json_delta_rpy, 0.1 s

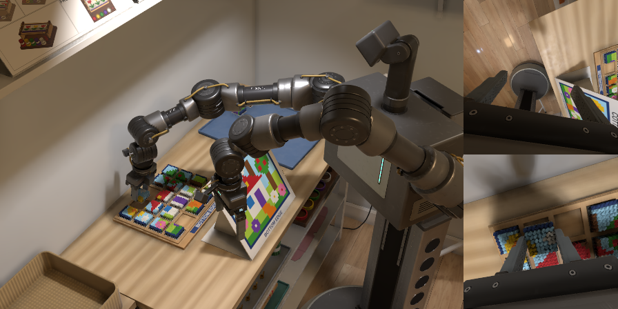R 636 -541 68, 12 -19 -97, -85 -52 0, 49. L 537 -18 336, 0 0 -100, 0 -100 0, 110. Base. Camera 959 887 1330, -34 -71 -61, -89 45 -3

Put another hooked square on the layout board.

{"right": {"position": {"x": 0.4, "y": 0.2, "z": -0.4}, "rotation": {"roll": -0.1, "pitch": 0.1, "yaw": 0.3}, "grip": 0.35}}
